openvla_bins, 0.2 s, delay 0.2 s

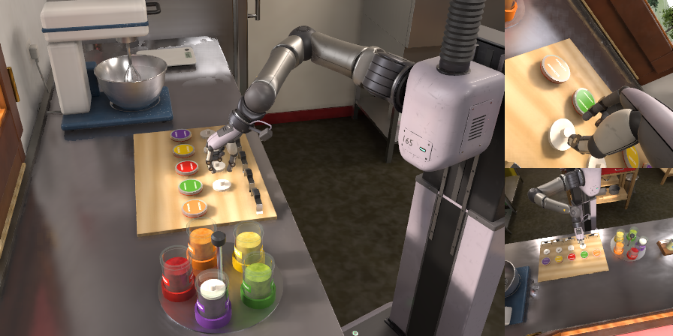R -75 1 1321, 0 84 54, -98 11 -16, 14, tips 13 20 105, 13 58 105, 6 36 62, -8 34 55. Base. Camera 1658, 0 -84 -55

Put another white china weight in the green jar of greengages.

128 129 128 128 128 128 47 128 128 128 128 128 128 128 128 128 128 128 128 128 128 128
